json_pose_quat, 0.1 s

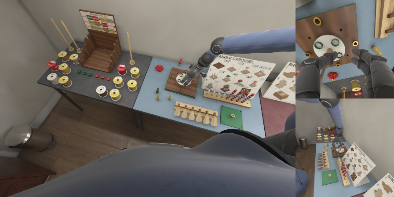R 694 -395 119, 12 23 -96, -72 69 8, 39, tips 0 -32 177, 15 30 179, -15 30 178. Base. Camera 122 -18 930, 48 -6 -88, -12 -99 -1
{"arm": {"position": [0.694, -0.395, 0.119], "rotation": [0.101, -0.386, 0.913, 0.085], "gripper": 0.039, "thumb": [0.000, -0.032, 0.177], "index": [0.015, 0.030, 0.179], "middle": [-0.015, 0.030, 0.178]}, "base": [0.000, 0.000, 0.000]}

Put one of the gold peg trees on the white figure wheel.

{"arm": {"position": [0.661, -0.354, 0.125], "rotation": [0.084, -0.415, 0.903, 0.073], "gripper": 0.040, "middle": [-0.015, 0.031, 0.178]}}
